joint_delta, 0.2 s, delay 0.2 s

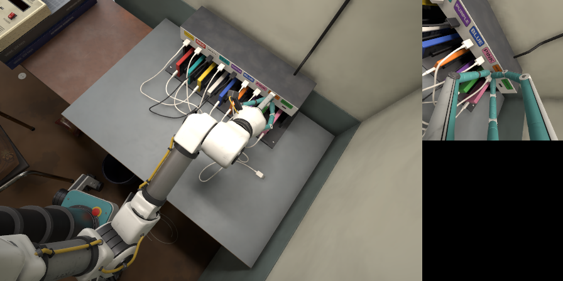R joints 3 14 23 112 11 -61 63, 588 -564 158, 80 -29 -53, -5 -91 42, 6, tips 0 -14 199, 1 1 195, -11 7 199. Torso joints 465. Base. Camera 180 -464 841, 32 3 -95, 33 -94 8

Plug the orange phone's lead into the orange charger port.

R507494496493483503504494t500509497i499500501m511488495 B500500500
